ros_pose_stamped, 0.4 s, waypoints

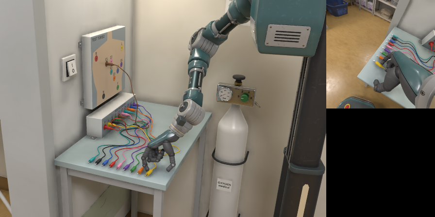R 357 -18 17, -6 35 -93, 99 -6 -8, 37, tips 15 11 117, 15 84 121, 7 44 74, -10 40 66, -21 39 59. Base. Camera 222 1074 656, 11 -93 -36, -99 -13 4
pose: {position: {x: 0.3568, y: -0.0184, z: 0.0170}, orientation: {x: -0.721, y: -0.669, z: -0.100, w: 0.150}}
gripper: {position: 0.0373}
thumb: {thumb_x: 0.0154, thumb_y: 0.0114, thumb_z: 0.1173}
index: {index_x: 0.0154, index_y: 0.0836, index_z: 0.1213}
middle: {middle_x: 0.0066, middle_y: 0.0438, middle_z: 0.0736}
ring: {ring_x: -0.0098, ring_y: 0.0403, ring_z: 0.0655}
little: {little_x: -0.0213, little_y: 0.0389, little_z: 0.0591}
base: {forward: 0.0000, left: 0.0000, turn_left: 0.000}

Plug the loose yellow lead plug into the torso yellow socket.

pose: {position: {x: 0.3573, y: -0.0146, z: 0.0045}, orientation: {x: -0.718, y: -0.673, z: -0.116, w: 0.132}}
gripper: {position: 0.0325}
thumb: {thumb_x: 0.0153, thumb_y: 0.0145, thumb_z: 0.1079}
index: {index_x: 0.0154, index_y: 0.0783, index_z: 0.1089}
middle: {middle_x: 0.0066, middle_y: 0.0438, middle_z: 0.0748}
ring: {ring_x: -0.0098, ring_y: 0.0403, ring_z: 0.0667}
little: {little_x: -0.0216, little_y: 0.0397, little_z: 0.0593}
base: {forward: 0.0001, left: 0.0000, turn_left: 0.000}
